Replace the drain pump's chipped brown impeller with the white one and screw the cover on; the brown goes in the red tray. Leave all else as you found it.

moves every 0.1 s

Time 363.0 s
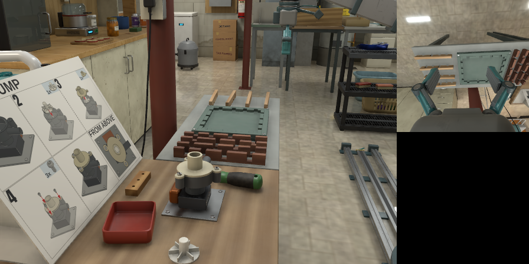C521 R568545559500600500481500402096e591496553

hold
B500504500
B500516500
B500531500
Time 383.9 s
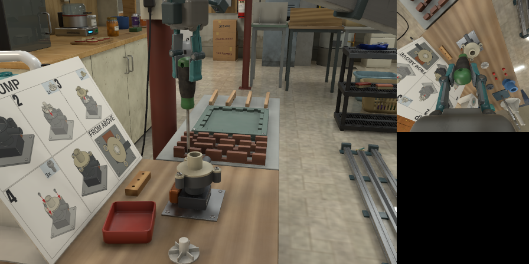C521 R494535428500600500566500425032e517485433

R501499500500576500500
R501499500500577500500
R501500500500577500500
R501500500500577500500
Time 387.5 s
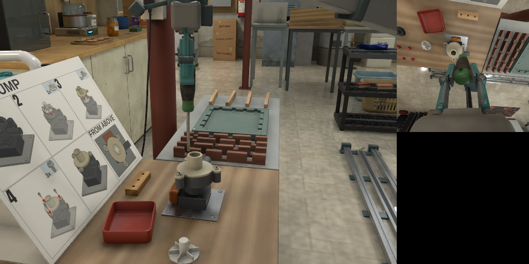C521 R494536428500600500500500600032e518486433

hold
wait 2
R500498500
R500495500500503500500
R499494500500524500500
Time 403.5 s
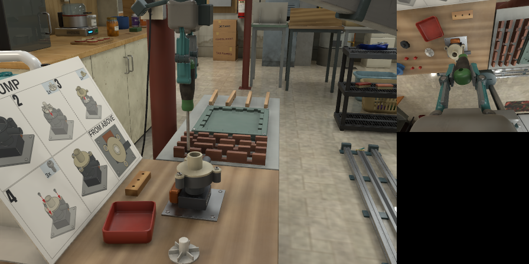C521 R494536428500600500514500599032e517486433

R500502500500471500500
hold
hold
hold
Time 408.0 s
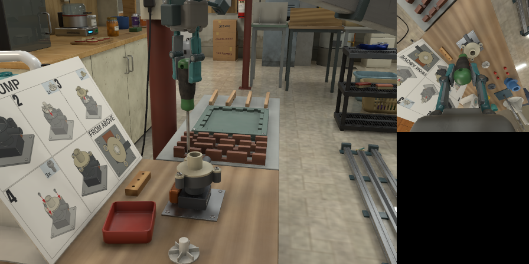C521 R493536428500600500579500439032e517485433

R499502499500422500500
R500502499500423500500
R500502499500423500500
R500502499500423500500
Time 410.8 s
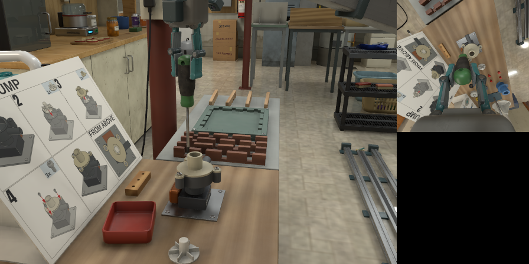C521 R493534428500600500574500433032e517484433

R501500500500577500500
R501500500500577500500
R501500500500577500500
R501500500500577500500
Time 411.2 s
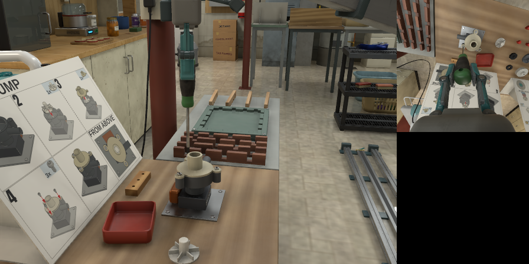C521 R494534428500600500494500400032e517484433

R501500500500577500500
R501500500500577500500
R500500500500577500500
R500500499500577500500
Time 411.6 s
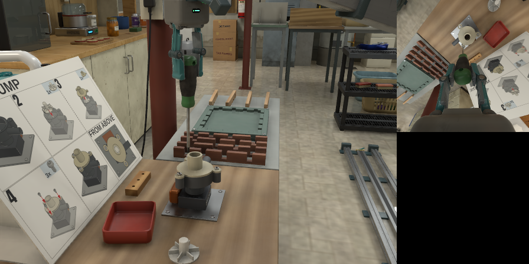C521 R494534428500600500419500442032e517484433

R500499499500577500500
R500500499500572500500
R500503499500552500500
R500507500500524500500
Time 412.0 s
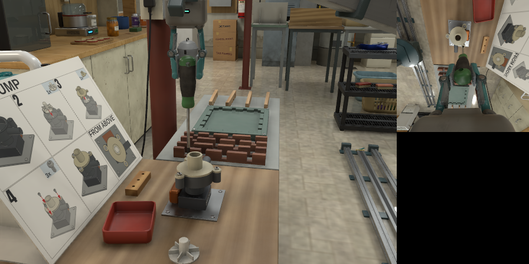C521 R494535428500600500401500513032e517484433

R500507500500485501500
R500504501500454501500
R500502501500434500500
R499502501500426500500
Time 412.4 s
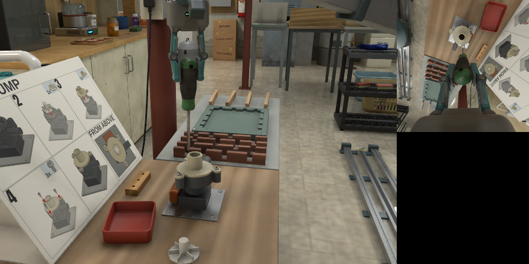C521 R494535428500600500406500465032e518485433

R499502501500423500500
R499502501500422500500
R499502501500422500500
R499502500500422500500
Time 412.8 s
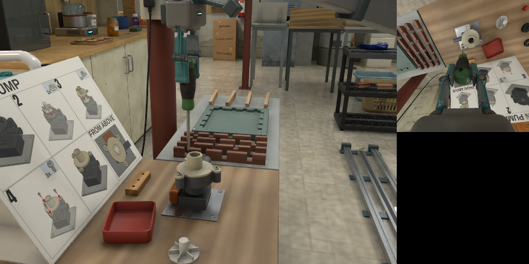C521 R494535429500600500469500405032e517485434

R499502500500422501500
R499502500500422501500
R499502500500422500500
R498502499500422500500
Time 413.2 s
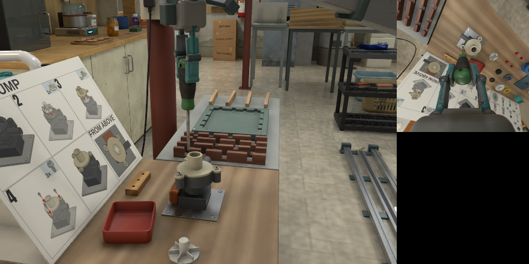C521 R494535429500600500554500416032e517485434

R499502499500422500500
R499502499500422501500
R500502499500422501500
R500502499500422500500
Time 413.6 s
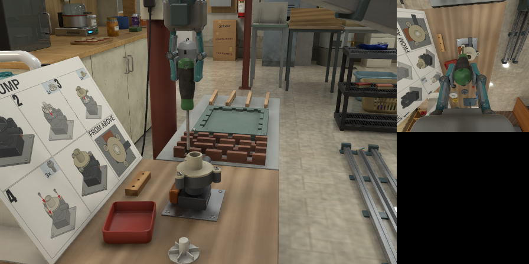C521 R494535428500600500599500490032e517485433

R500502499500422500500
R500502499500423500500
R500502499500423500500
R500502499500422500500
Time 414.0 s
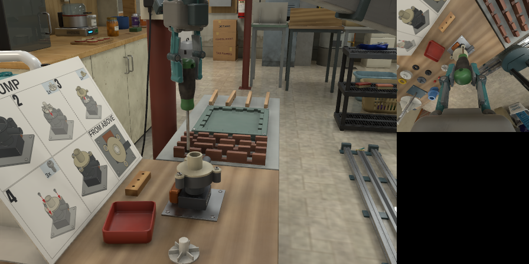C521 R494535428500600500571500571032e517485433

R500502499500422500500
R501501500500426500500
R501501500500447500500
R500501500500471500500
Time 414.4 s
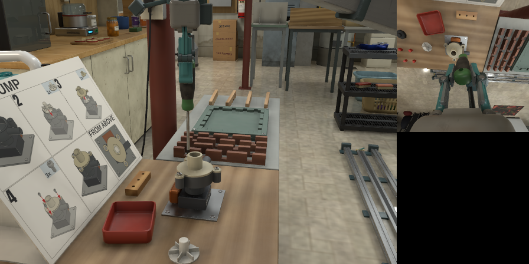C521 R494535428500600500503500600032e517485433

hold
hold
hold
hold
R500497500
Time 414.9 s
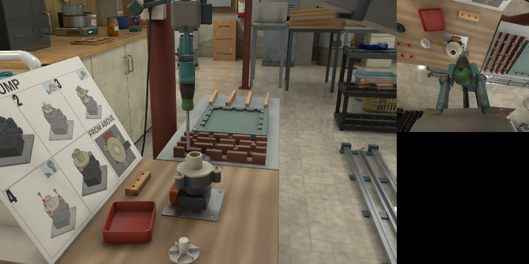C521 R494535428500600500498500600032e517485433

R500494500500504500500
R500493500500523500500
R499495499500546500500
R498498498500563500500
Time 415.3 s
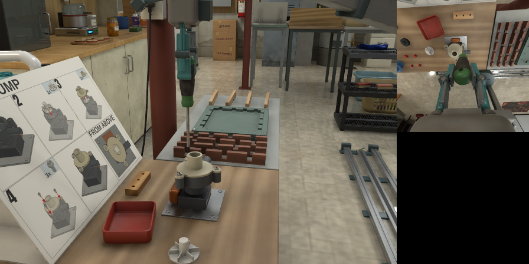C521 R494534428500600500529500596032e517484433

R497499497500570500500
R497499496500571500500
R496499495500571500500
R495499494500571500500
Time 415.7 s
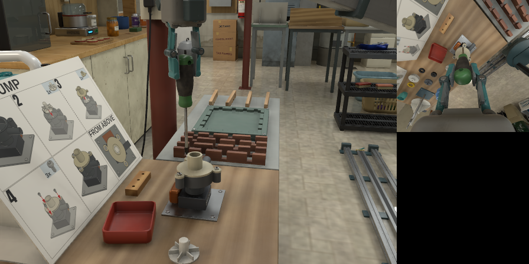C521 R492533426500600500590500544032e516483432

R495498493500572500500
R495498492500572500500
R496498492500572500500
R496498491500571500500
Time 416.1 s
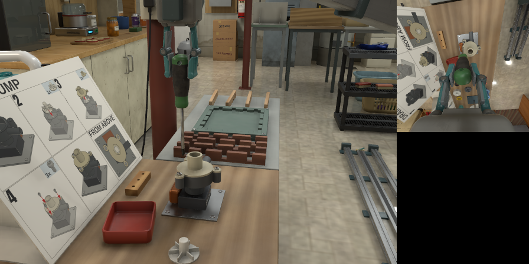C521 R491533424500600500593500463032e514483429

R496499491500571500500
R496499490500571500500
R497500489500571500500
R498500488500571500500
